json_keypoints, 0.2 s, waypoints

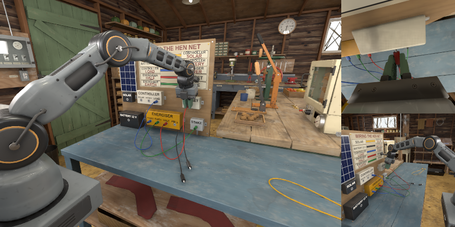R 670 -196 190, 32 -1 -95, -1 -100 0, 12. Base. Camera -89 -457 375, 87 41 -28, 43 -90 -1
{"arm": {"points": [630.8, -194.6, 303.5, 669.8, -179.6, 189.8, 669.4, -211.4, 190.0]}, "base": [0.0, 0.0, 0.000]}

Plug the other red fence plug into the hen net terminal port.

{"arm": {"points": [637.7, -194.6, 303.6, 676.9, -185.6, 190.0, 676.6, -205.6, 190.1]}, "base": [-0.1, 0.0, 0.000]}
